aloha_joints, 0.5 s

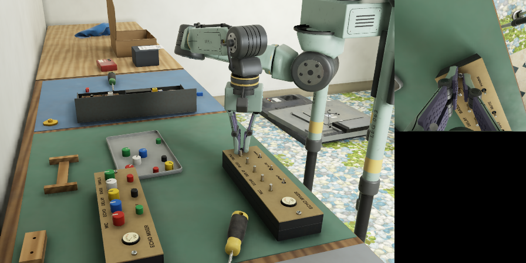R joints 45 95 -69 140 109 -99 -145, 489 126 65, 0 0 -100, -89 45 0, 8. Torso joints 561. Base. Camera 854 943 487, -27 -88 -40, -95 30 -1
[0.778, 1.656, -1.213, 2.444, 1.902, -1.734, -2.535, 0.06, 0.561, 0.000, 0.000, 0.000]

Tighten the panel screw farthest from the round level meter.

[0.840, 1.791, -1.259, 2.439, 1.950, -1.600, -1.757, 0.00, 0.560, 0.000, 0.000, 0.000]
